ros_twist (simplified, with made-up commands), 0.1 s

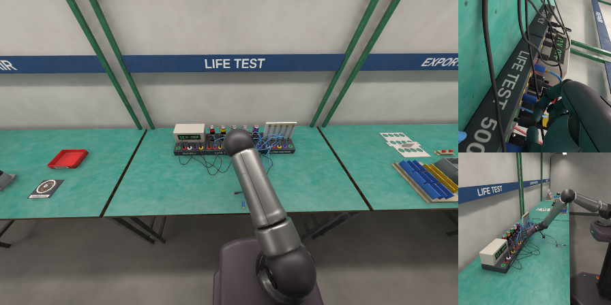R 745 113 73, 92 -4 -39, 7 100 7, 2, tips 18 34 107, 20 56 109, 7 45 63, -10 43 56, -22 42 50. Base. Camera 22 152 783, 67 -2 -74, -3 -100 0

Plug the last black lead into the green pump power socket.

twist: {linear: {x: -0.011, y: -0.010, z: -0.004}, angular: {x: 0.00, y: 0.00, z: 0.00}}
gripper: {position: 0.000}
thumb: {thumb_x: -0.001, thumb_y: 0.022, thumb_z: -0.010}
index: {index_x: 0.004, index_y: -0.021, index_z: -0.006}
middle: {middle_x: 0.000, middle_y: 0.000, middle_z: 0.000}
ring: {ring_x: 0.000, ring_y: 0.000, ring_z: 0.000}
little: {little_x: 0.000, little_y: 0.000, little_z: 0.000}
cmd_vel: {linear: {x: 0.000, y: 0.000}, angular: {z: 0.00}}
